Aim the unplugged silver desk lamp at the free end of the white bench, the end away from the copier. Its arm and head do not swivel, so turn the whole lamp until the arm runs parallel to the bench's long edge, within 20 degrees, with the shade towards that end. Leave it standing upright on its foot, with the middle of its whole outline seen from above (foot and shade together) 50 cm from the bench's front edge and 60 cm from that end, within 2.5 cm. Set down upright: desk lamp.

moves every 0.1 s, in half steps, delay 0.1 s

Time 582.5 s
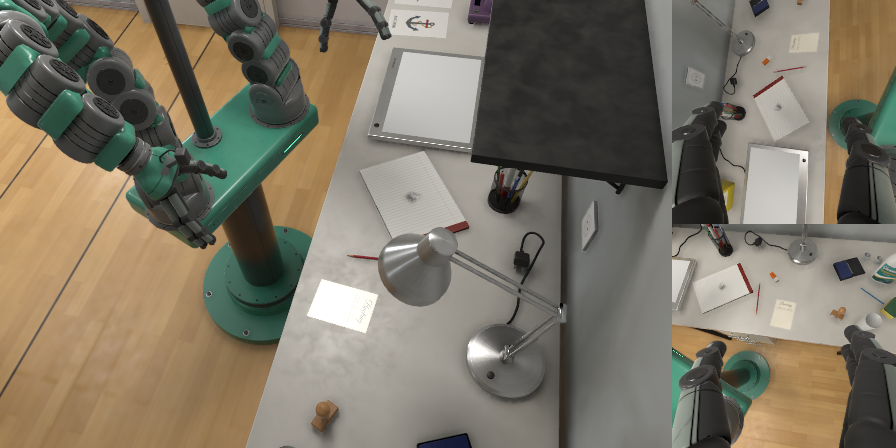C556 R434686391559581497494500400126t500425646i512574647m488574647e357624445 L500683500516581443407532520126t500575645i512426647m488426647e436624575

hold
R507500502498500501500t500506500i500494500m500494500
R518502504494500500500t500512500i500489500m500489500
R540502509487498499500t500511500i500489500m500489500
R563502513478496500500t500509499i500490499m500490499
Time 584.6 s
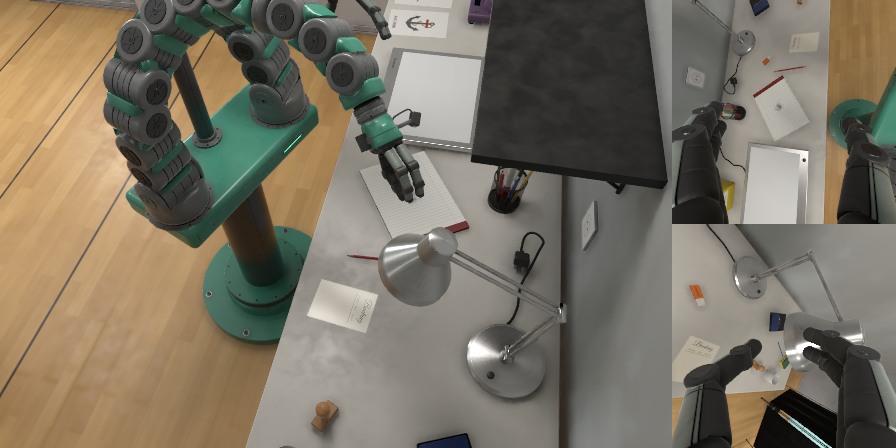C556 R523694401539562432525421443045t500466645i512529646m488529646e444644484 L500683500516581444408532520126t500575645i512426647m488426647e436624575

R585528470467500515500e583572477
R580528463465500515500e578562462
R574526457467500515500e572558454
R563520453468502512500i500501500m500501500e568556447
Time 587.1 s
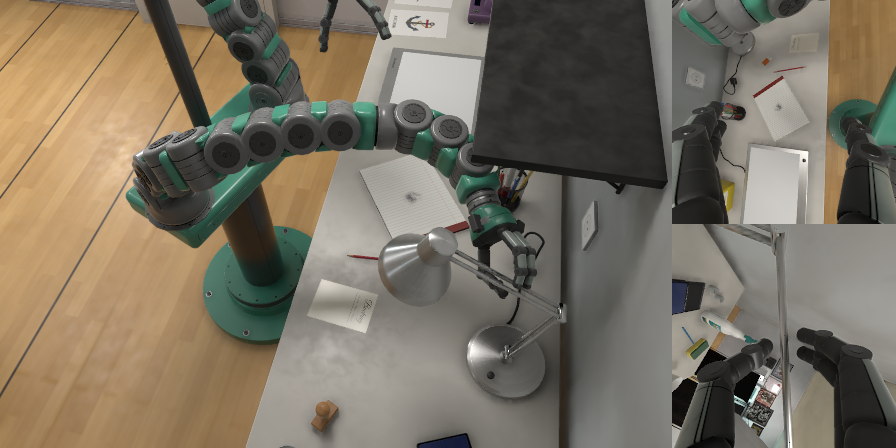C556 R565706357517515403554416496024t500480645i512521646m488521646e492688440 L500683500516581443408532520126t500575645i512426647m488426647e436624575

Rt500505500i500496500m500496500
Rt500505500i500496500m500496500
Rt500505500i500496500m500496500
Rt500505500i500496500m500496500
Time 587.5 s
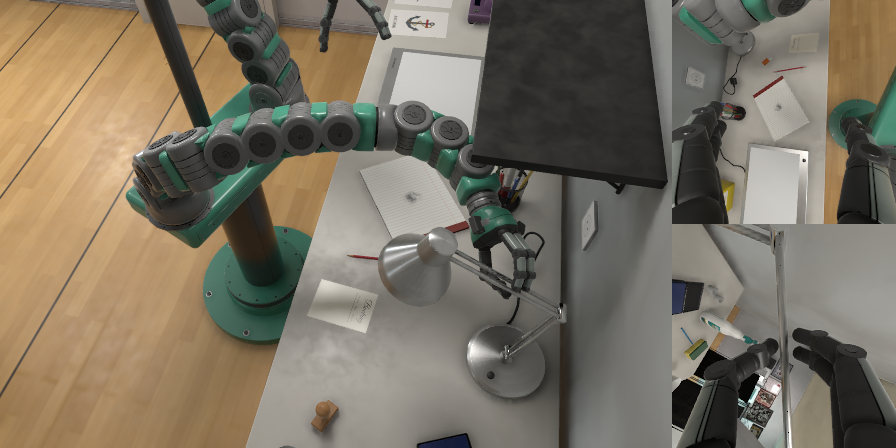C556 R565706357517515403554416496014t500486645i512517646m488517646e492688440 L500683500516581443408532520126t500575645i512426647m488426647e436624575

Rt500499500i500496500m500496500
Rt500499500i500496500m500496500
Ri500496500m500496500
Ri500495500m500495500
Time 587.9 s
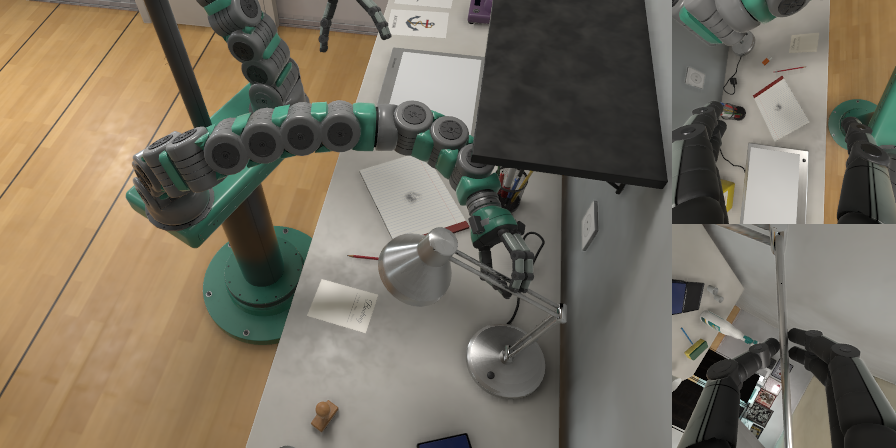C556 R565706357517515403554416496008t500487646i512512646m488512646e492688440 L500683500516581443408532520126t500575645i512426647m488426647e436624575

Ri500495500m500495500
Ri500495500m500495500
Rt500506498i500497499m500496499
R499498498t500518491i500489494m500487493
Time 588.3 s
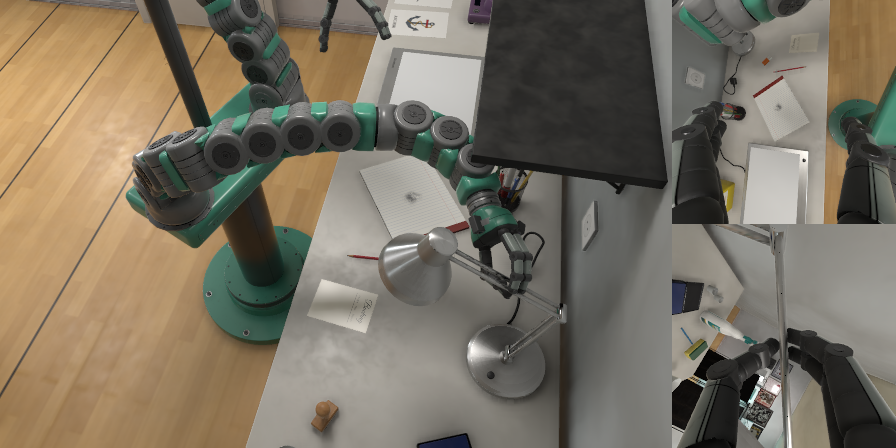C556 R565706357517515403554416497004t500486646i512507647m488508647e492688440 L500683500516581443408532520126t500575645i512426647m488426647e436624575

R499496498t500528484i500481489m500479488
R498490501t500530481i500479487m500477486
R498482501i500481489m500477487
R498476501
